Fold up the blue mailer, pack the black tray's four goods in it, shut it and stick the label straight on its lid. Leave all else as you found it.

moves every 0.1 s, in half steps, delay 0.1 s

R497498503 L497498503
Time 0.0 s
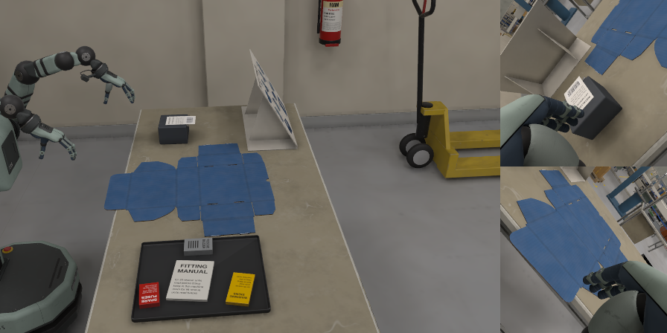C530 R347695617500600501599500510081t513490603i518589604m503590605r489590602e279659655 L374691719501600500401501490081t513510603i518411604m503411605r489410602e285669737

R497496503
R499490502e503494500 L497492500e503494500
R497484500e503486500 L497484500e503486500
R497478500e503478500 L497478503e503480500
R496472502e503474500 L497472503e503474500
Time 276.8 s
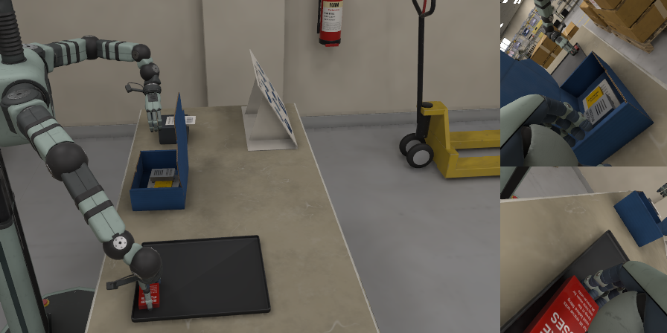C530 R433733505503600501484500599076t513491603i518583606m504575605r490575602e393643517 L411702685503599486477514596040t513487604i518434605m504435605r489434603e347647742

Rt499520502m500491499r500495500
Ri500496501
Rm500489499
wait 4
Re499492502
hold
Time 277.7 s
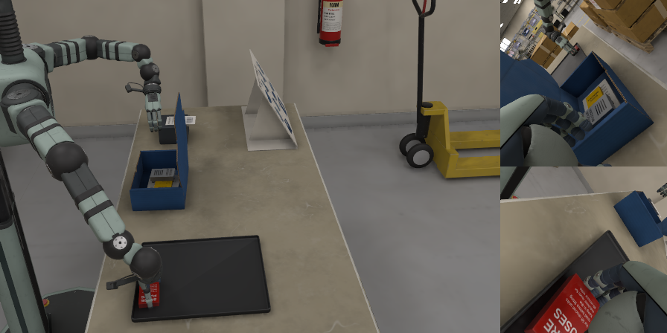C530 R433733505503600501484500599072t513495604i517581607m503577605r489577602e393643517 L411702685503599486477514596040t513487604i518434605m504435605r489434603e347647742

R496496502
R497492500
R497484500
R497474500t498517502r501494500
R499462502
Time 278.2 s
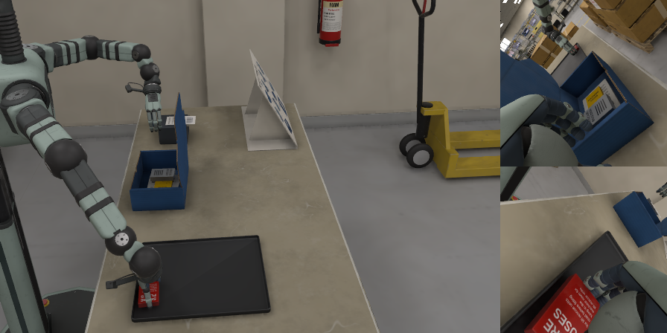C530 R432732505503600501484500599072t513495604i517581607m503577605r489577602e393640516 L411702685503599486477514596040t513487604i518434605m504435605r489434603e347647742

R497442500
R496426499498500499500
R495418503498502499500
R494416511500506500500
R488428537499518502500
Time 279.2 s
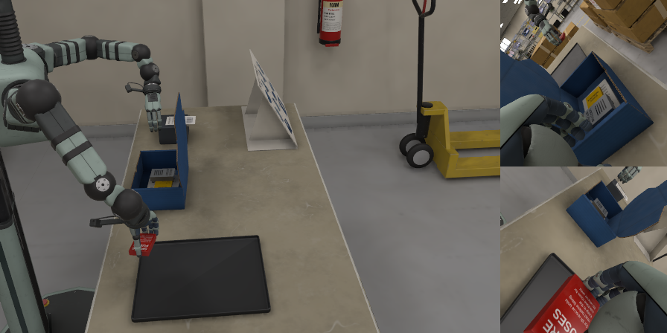C530 R429706525503600499512501599072t513494604i517580607m503577605r490577602e384604520 L411702685503599486477514596040t513487604i518434605m504435605r489434603e347647742

R483496613501546498500
R484496611501546498500t497517502m501490499
R485498609501544498500
R487500611501544498500
R489502610501544498500e524502515
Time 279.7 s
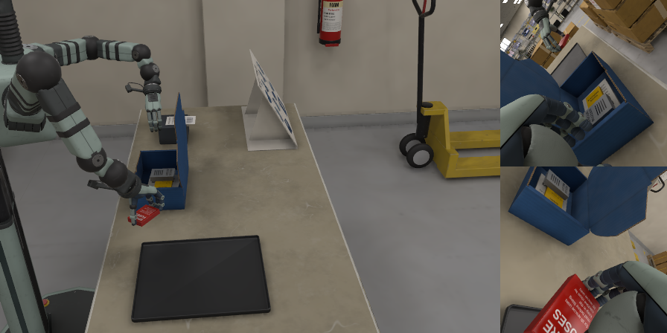C530 R425705556503600498553500585072t512494604i517580607m504577605r490577602e384593528 L411702685503599486478514596040t513487604i518434605m504435605r489434603e347647742

R494502609500544500500e541508526
R496504608500544500500e567506557
R499504605500544497500
R501504597501538498500
R501502584501532498500t499517502
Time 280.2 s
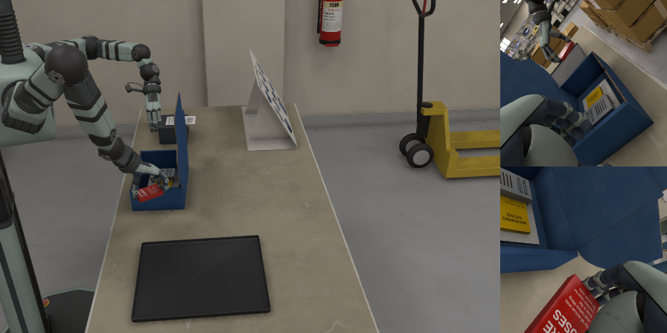C530 R424706585501600496584501555072t512494604i518580607m504577605r490577602e398593543 L411702685503599487477514596040t513487604i518434605m504435605r489434603e347647742

R497502576501530498500
R494502573501530498500
R496502571501530498500
R498502571501530498500e448510657
R501504581503534500500e454520612
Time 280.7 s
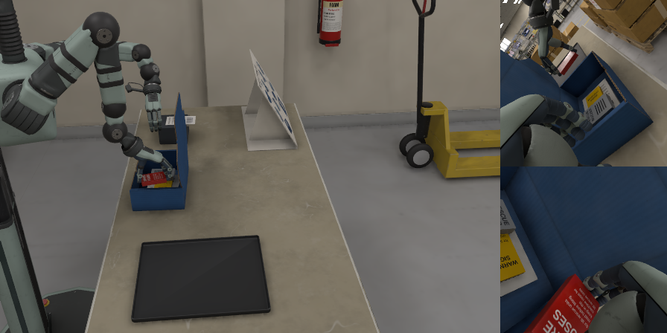C530 R424707607501600496596500529072t512494604i518580607m504577605r490577602e401589597 L411702685503599486477514596040t513487604i518434605m504435605r489434603e347647743

R503506593501540498500e471528580
R501504568501532498500t500516502r500494501e488522542
hold
R500498500
hold
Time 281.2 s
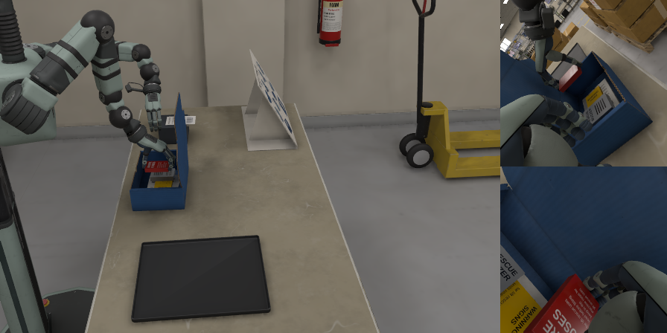C530 R424708625500600497600500503072t513494604i518580607m504577605r490576602e394594615 L411702686503599486477514596040t513487604i518434605m504435605r489434603e347647742

Rr500496500
hold
hold
R499500494
hold
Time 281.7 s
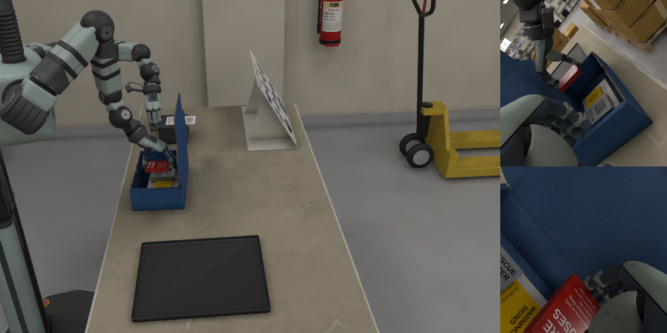C530 R424708625500600497600500503072t513494604i518580607m504577605r490576603e393594616 L411702685503599486477514596040t513487604i518434605m504435605r489434603e347647742

hold
hold
hold
R498522499e523526501
R498546499e543552502
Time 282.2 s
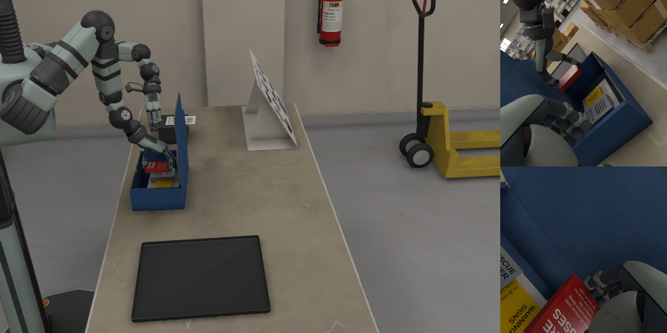C530 R424708624500600497600500503072t513494604i518580607m504577605r490576603e394594615 L411702685503599486477514596040t513487604i518434605m504435605r489434603e347647742

R498558499e555568496
R498558499e554572490
R498554499e544568490
R496546499e528556497
R496534499e515540504
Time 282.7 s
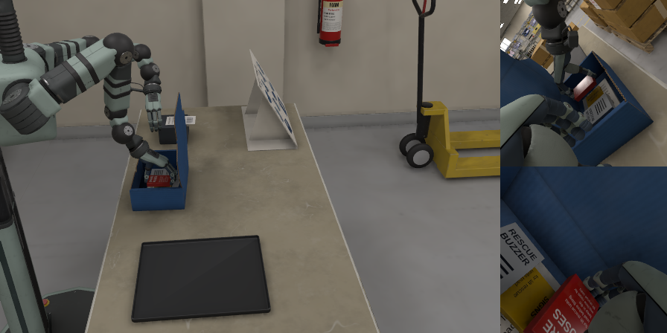C530 R424723624500600496600500503072t513494604i518580607m504577605r489576603e406611614 L411702685503599486477514596040t513487604i518434605m504435605r489434603e347647742

R497524497e506526505
R500514497
R498504499t498516502
hold
hold
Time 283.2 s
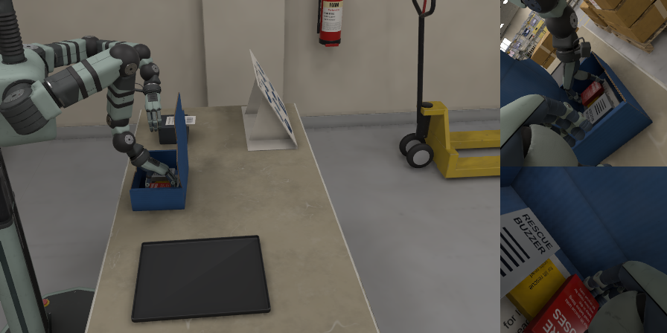C530 R424729625500600496600500503072t513494604i518580607m504577605r489576603e408617615 L411702685503599486477514596040t513487604i518434605m504435605r489434603e347648743

R497500497t498512502m500493500r500497500
R497502497t499504501i500499500m500498500r500499500
R500502497t500499500i500501500m500501500r500501500
R500496497
R498466496i500502500m500501500r500501500
R498432496t500501500m500501500r500502500
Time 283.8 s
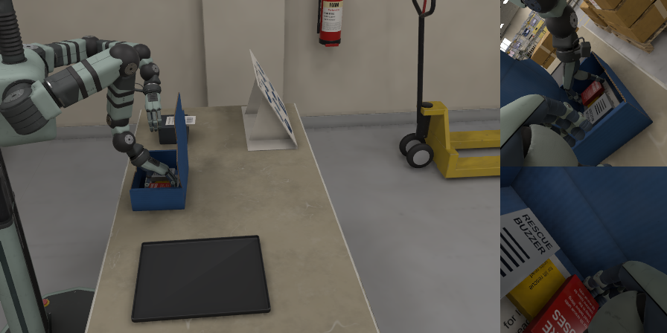C530 R424728624500600496600500503076t513491604i517580607m504578605r489577603e408617615 L411702685503599486477514596040t513487604i518434605m504435605r489434603e347648743

R498418496t500498500i500504499m500503500r500503500
R497418495500496500500t500497499i500509497m500509500r500509500
R499426489501482498500i500509497m500510500
R500440482504466498500t499500500r500508500
R500462474506454499500
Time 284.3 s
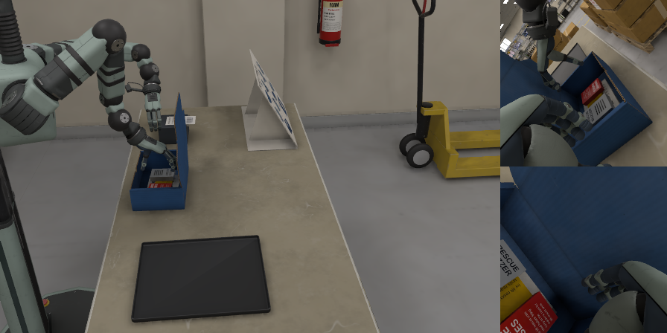C530 R424707623501600497599499513081t513490603i517586605m504587606r489586603e403597606 L410702685503599486477514596040t513487604i518434605m504435605r489434603e347648743

R500482472506448499500
R499492473505448497500i500502499
R498496475505452497500
R499496476505452497500
R498496475505448497500
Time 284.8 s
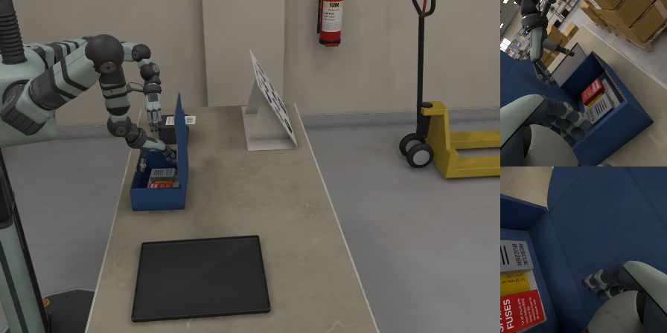C530 R425703617503600504583495555081t512490603i517585606m504589606r489590603e410596567 L411702685503599486477514596040t513487604i518434605m504435605r489434603e347648743

R499496473505444497500
R502496473507440495500
R502496473507438495500
R500498472507438495500e469530441
R500498472505438497500e480520465
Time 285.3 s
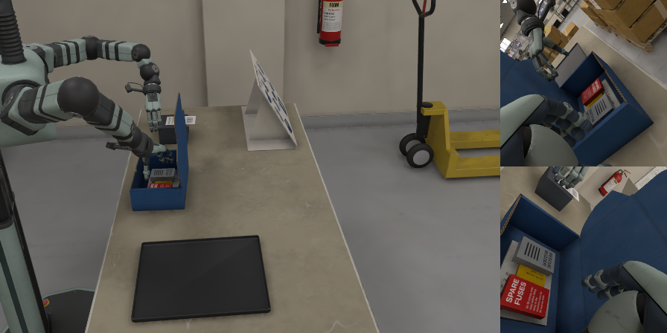C530 R425702610503599512542488590081t512490603i517585606m504589606r489590603e402610532 L411702685503599486477514596040t513487604i518434605m504435605r489434603e347648743

R500496472505438497500
R502496473505442497500
R500496482504462498500
hold
hold
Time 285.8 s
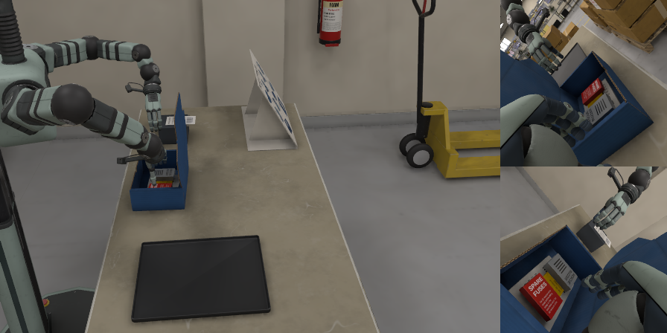C530 R426702604500598518498482598081t512490603i517585606m504589606r489590603e399612527 L411702685503599486477514596040t513487604i518434605m504435605r489434603e347648742

hold
hold
hold
R497500503
hold
hold
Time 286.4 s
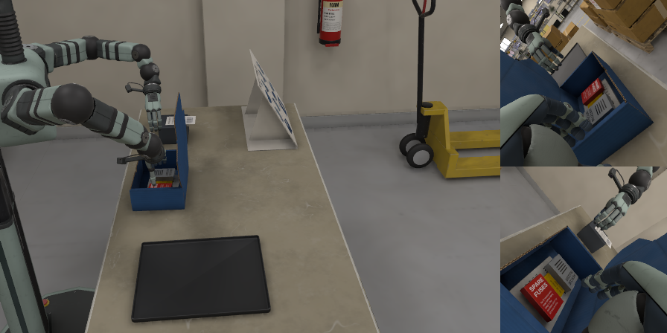C530 R426702604500598517497483598081t512490603i517585606m504589606r489590603e399612528 L411702685503599486477514596040t513487604i518434605m504435605r489434603e347648742

hold
B498502498
B490507490
B479516479
B468524469
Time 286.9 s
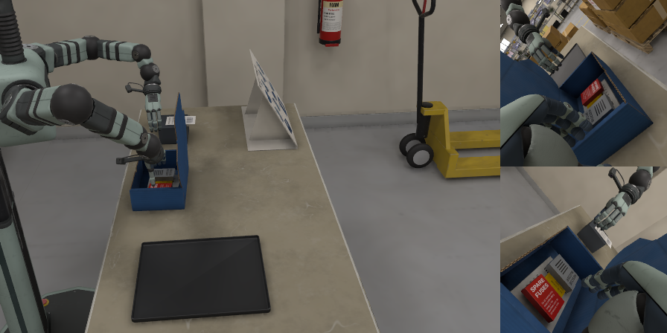C530 R424702603499598518498482598081t512490603i517585606m504589606r489590603e396612527 L411702684503599486479514597040t513487604i518434605m504435605r489434603e346647743

B460531461
B455535456
B454536454
B455535455
B460532460
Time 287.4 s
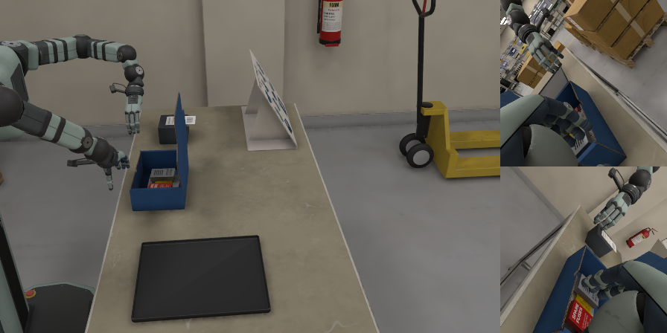C530 R393701597503598517513482598081t512490603i517585606m504589606r489590603e355612526 L391701680501599486493514599040t513487604i518434605m504435605r489434603e338647747

B467526467
B477518476
B488509488
hold
hold
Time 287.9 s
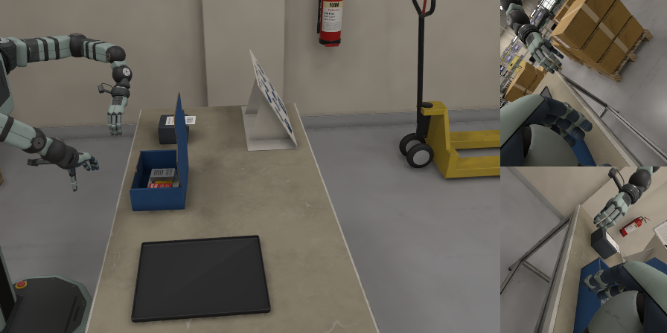C530 R372701596505598517523483596081t512490603i517585606m504589606r489590603e327612529 L379702678500599486504514599040t513487604i518434605m504435605r489434603e334648750

hold
hold
hold
hold
hold
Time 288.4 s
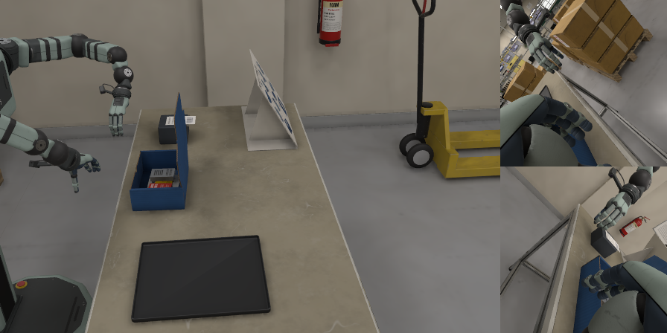C530 R373702596504598517523482596081t512490603i517585606m504589606r489590603e327612529 L380702678499599486504514599040t513487604i518434605m504435605r489434603e334647750

hold
hold
hold
hold
Re499504502 L496496502e501504498
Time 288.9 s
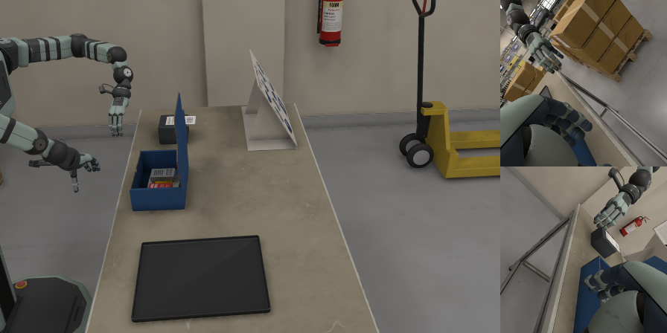C530 R373702596504598517523483596081t512490603i517585606m504589606r489590603e327612529 L380702678499599486504514599040t513487604i518434605m504435605r489434603e334648750

R497496500e494508501 Le503508500
Re490510500 Le503512500
Re490512500 Le504514498
Re487516500 Le504518498
Re484520500 Le504520498
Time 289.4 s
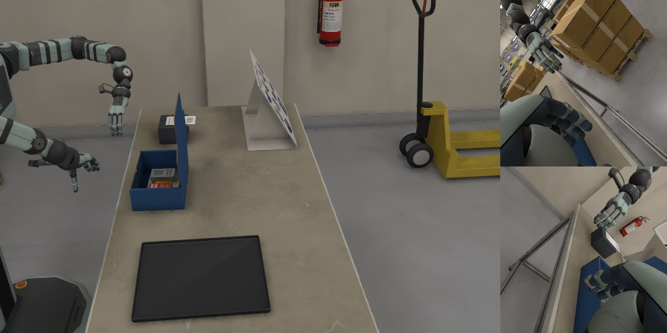C530 R372702596504598517523483596081t512490603i517585606m504589606r489590603e324614529 L380702678500599486504514599040t513487604i518434605m504435605r489434603e334650750

Re483522499 Le504522498
Re483522499 Le504520498
Re483522502 Le504520498
R498498499e483526502 Le505524497
Re483526502 Le505524497
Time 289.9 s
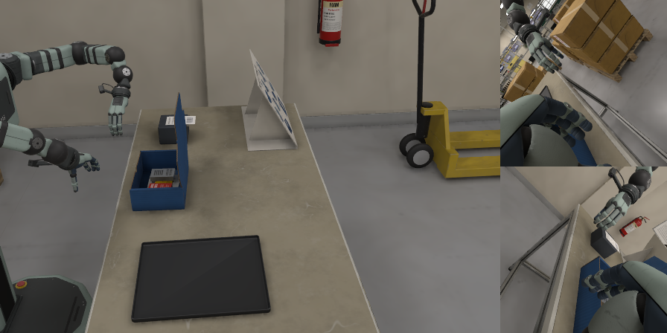C530 R372702596504598517523482596081t512490603i517585606m504589606r489590603e319620528 L380702678500599486504514599040t513487604i518434605m504435605r489434603e334656751

R497498500e486524501 Le505520497
R497500500e489522501 L499500502e504518495
Re490518502 L500500500e504514495
Re495514503 Le504512495
L497500500
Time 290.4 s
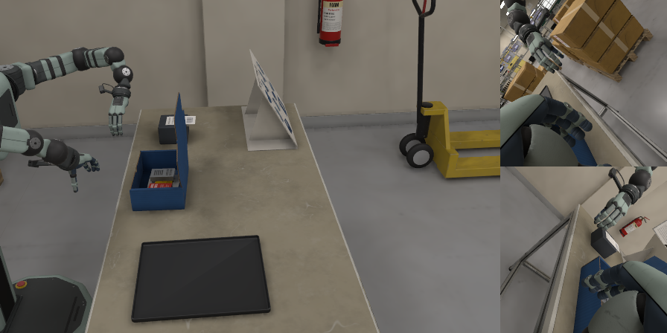C530 R372702596504598517523482596081t512490603i517585606m504589606r489590603e314627528 L380702678499599486504514599040t513487604i518434605m504435605r489434603e334661750

R499500502e500506503 Le503506497
Re502506501
R497500500
hold
hold
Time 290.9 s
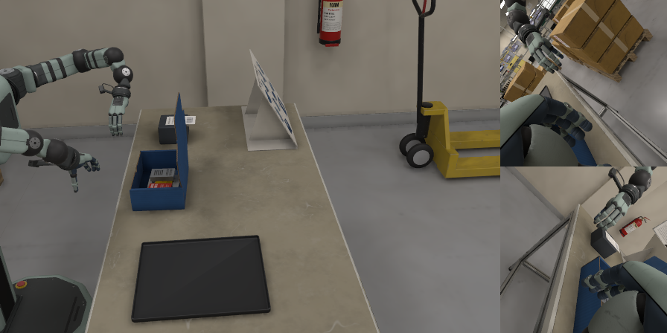C530 R372702596504598517523482596081t512490603i517585606m504589606r489590603e313628528 L380702678499599486504514599040t513487604i518434605m504435605r489434603e335662750

R529494487503520497500i500502500 L532506493500498500500t500499500i500501500r500501500
R562488476508538494500t500503501i500499500m500496500r500496499 L565510484498496499500t500495500i500504500m500504500r500505500
R574486470511544493500t500507501i500495500m500493500r500493499 L579512477498494499500i500505500m500505500r500506500
R574486470511544493500t500510501i500491500m500490500r500491500 L579512477500494500500t500495500i500505500
R571484473509544492500t500511501i500490500m500490500r500490500 L576510480498494499500t500496500m500501500
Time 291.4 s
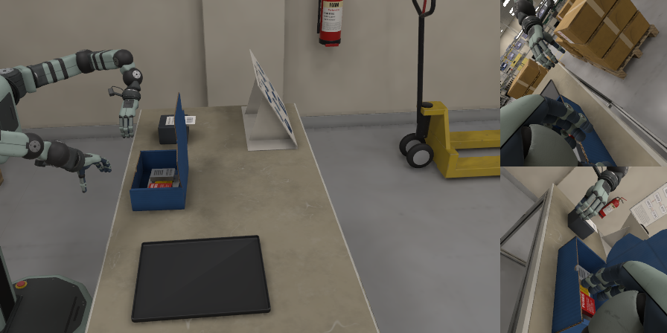C530 R384700592511597520543477587079t512493604i517583606m504585605r489585602e313631527 L392704675500599485501515599033t513484604i518438605m504438605r489437603e341661743

R570484475509544492500t500510500i500490500m500489500r500489500 L575508481498494499500t501485497i500508498m500503499
R570482475509542492500t500510500i500490500m500489500r500489500 L574510483497494500500t499500500i500501500m500501500
R566484477508540494500t500510500i501490500m500489500r500489500 L576512480497494500500
R540492486504524495500t500510500i501490500m500489500r500489500 L577514478498494499500t499507501i500496501
R511496496501508496500t500510500i500495500m500495500r500493500 L574510483500494497500i500498500
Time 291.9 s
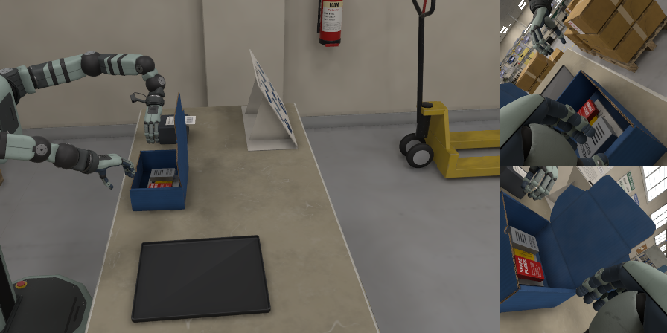C530 R404696584525594521573467561046t512509605i517567606m504568606r489569602e317632527 L413707669499599483496517598024t513478604i518442605m504440605r489439603e354656721

Rt500508500i500495500m500495500r500495500 L542500493
Rt500503500m500496500r500496500 L508494499
Rm500499500
Rt501506499i500496499m500498499
Rt500502500i500499500m500499500 L497502503
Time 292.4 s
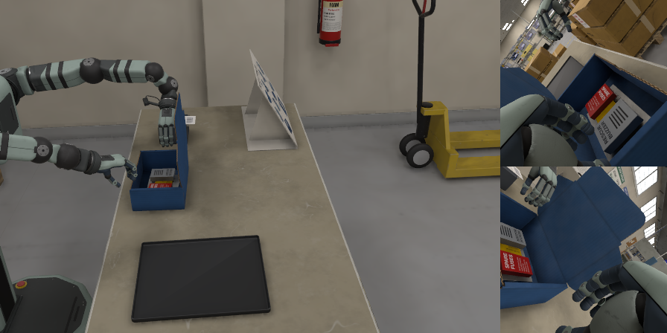C530 R406695583528594521574465558029t512518605i518559606m504560606r489559602e317632528 L424708666501599483495517598028t512481604i518440605m504440605r489439603e358656703

Rt500501500
R497500497
R497500500i500501500
hold
hold
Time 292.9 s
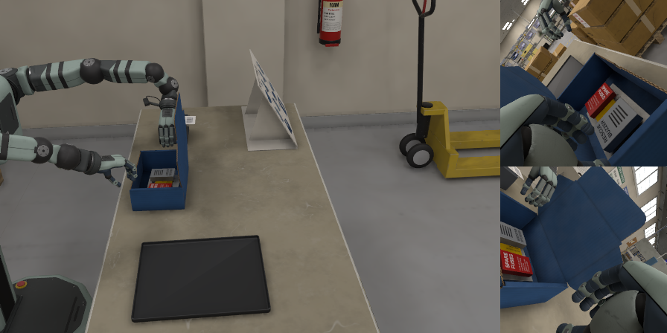C530 R406696583527594521574466558026t513520605i518558606m504559606r489559602e317633527 L424708666501599483494517598028t512481604i518440605m504440605r489439603e358656703

R497498500
hold
L494510501
L494528501
R497498503 L495542503
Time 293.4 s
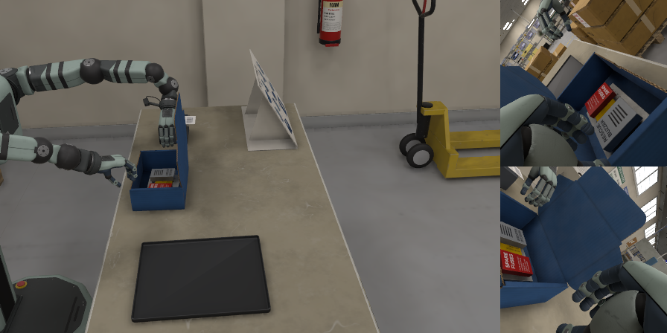C530 R406696583527594521574466558026t513520605i518559606m504559606r489559602e317633527 L424709666501599483494517598028t512481604i518440605m504440605r489439603e358657703

L495546503
L493546502
L494544501e503530490
L496544502e501532483
L494544501e501532486
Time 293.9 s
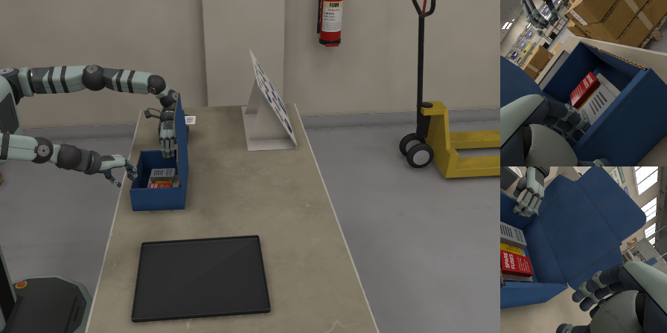C530 R406696583527594521574466558026t513520605i518559606m504559606r489559602e317632527 L424721667501599483494517598028t512481604i518440605m504440605r489439603e358664704

L494534501
L496514502
hold
hold
L494498501
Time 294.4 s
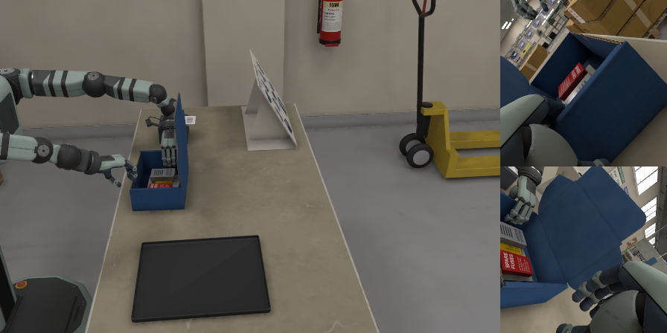C530 R406696583527594521574466558026t513520605i518559606m504559606r489559602e317633527 L424729666501599483494517598028t512481604i518440605m504440605r489439603e359668702

Lt500499500i500501500m500501500r500503500
Lt500495500i500504500m500505500r500506500
Lr500506500
Lt500496500i500504500m500505500r500506500
Lt500496500i500504500m500505500r500506500
Li500504500m500505500r500506500
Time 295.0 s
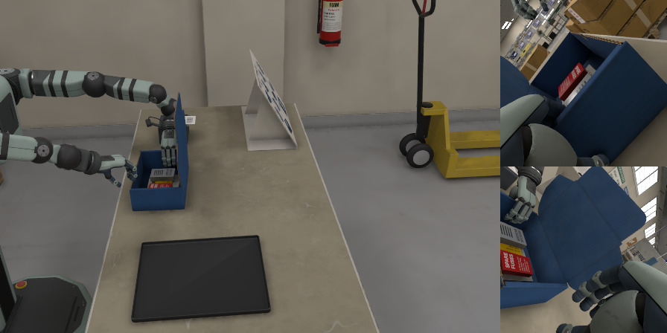C530 R406696583527594521574466558026t513520605i518559606m504559606r489559602e317633527 L424729666501599483494517598019t512476604i518445605m504446605r489447603e359668702

Lt500497500i500505500m500505500r500506499
Lt500496500i500505500m500505500r500506499
Lt500496500i500505500m500505500r500506500
Lt500501500i500505500m500505500r500501500
Li500505500m500505500r500500499
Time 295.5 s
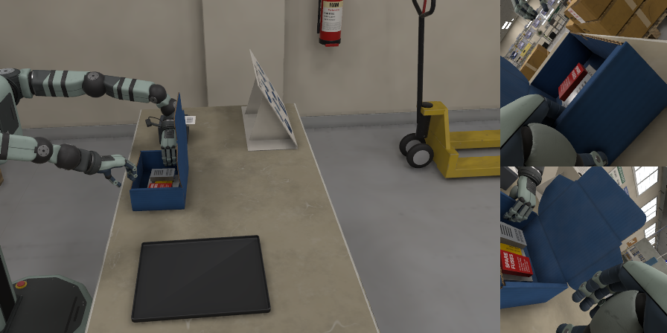C530 R406696583527594521574466558026t513520605i518559606m504559606r489559602e317633527 L424729666501599483494517598008t512474605i518452605m504453605r489454603e359668702

Li500505500m500500499
Lt501491498i500503499m500502499r501502499
Lt502478492i499509495m500505497
Lt504468485i499516491m500509495r501504499
Lt504467483i499518490m501511494r500505498
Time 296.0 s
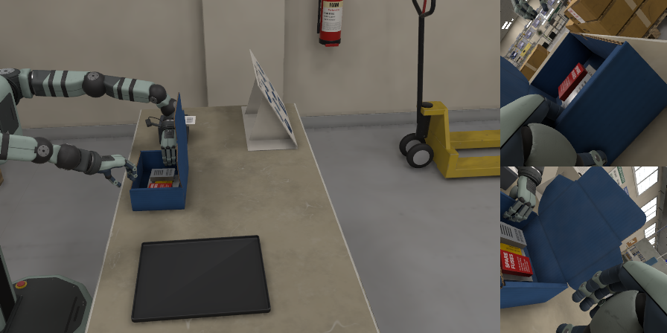C530 R406696583527594521574466558026t513520605i518559606m504559606r489559602e317633527 L424729666501599483494517598005t513472604i518455605m503454605r490454602e359668702

hold
Lr501506497
hold
hold
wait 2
L492496501
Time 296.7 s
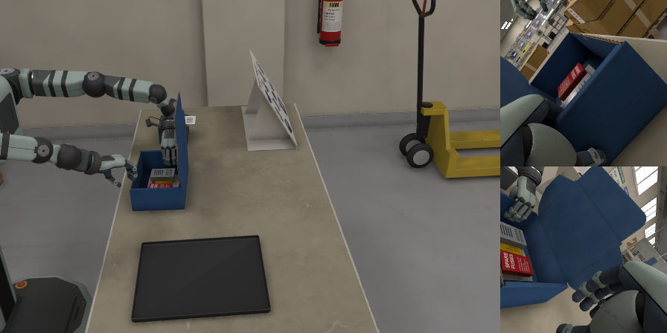C530 R406696583527594521574466558026t513520605i518559606m504559606r489559602e317633527 L424729666501599483494517598003t512471604i516455605m506455605r490454602e359668702

L490494502
hold
hold
hold
L496500502
L496506502
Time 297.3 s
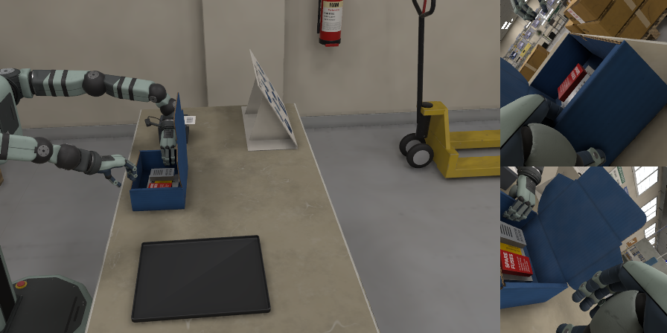C530 R406696583527594521574466558026t513520605i518559606m504559606r489559602e317633527 L423729666501599483494517598003t513471604i516455605m506455605r490454602e358668703

L494510501
L494512501
hold
L494512501
hold
hold
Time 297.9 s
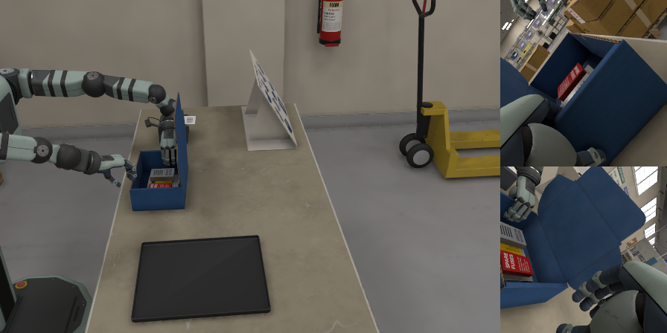C530 R406696583527594521574466558026t513520605i518559606m504559606r489559602e317633528 L423729666501599483494517598003t513471604i516455605m506455605r490454602e358669702

R511458522503510497500 L494514501
R521416541504522493500
R523402550504526493500e506446536
R526404550505524491500
R531410551506522492500
